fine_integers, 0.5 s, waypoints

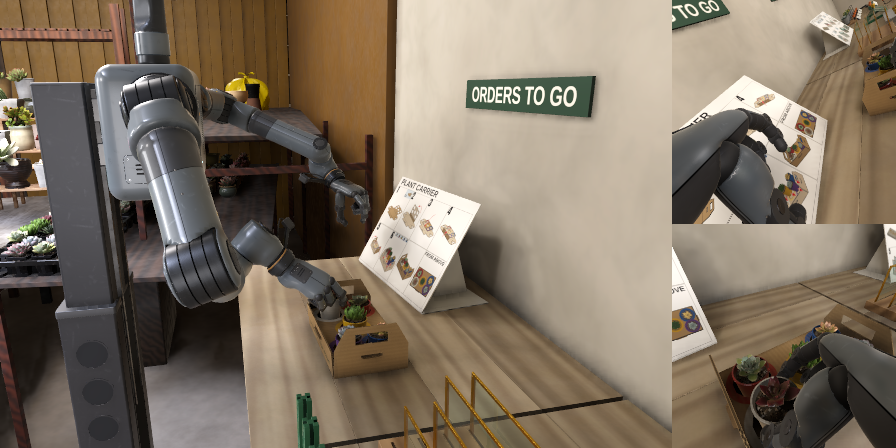R 381 -81 77, 40 41 -82, 64 -76 -7, 30, tips 16 14 123, 26 76 125, 6 45 63, -14 43 57. L 528 249 165, 13 -27 -95, -57 76 -30, 39, tips 17 -9 116, 27 -84 117, 6 -43 74, -13 -40 67. Base. Camera 178 -1102 540, 21 94 -26, 98 -22 -1
38082,-8138,7749,-26079,-9204,-7830,3041,1645,1362,12335,2616,7583,12489,560,4523,6326,-1354,4273,5667,52844,24908,16489,-9571,29144,-4706,3868,1739,-869,11554,2722,-8440,11664,560,-4335,7447,-1312,-4049,6686,0,0,0

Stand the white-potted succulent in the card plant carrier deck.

38082,-8138,5349,-25993,-9281,-7773,1537,1852,2638,12175,2520,6411,12271,560,4525,6317,-1346,4282,5669,52752,24912,16515,-9575,29153,-4657,3849,1744,-848,11550,2685,-8441,11667,560,-4336,7457,-1321,-4064,6644,4,0,7
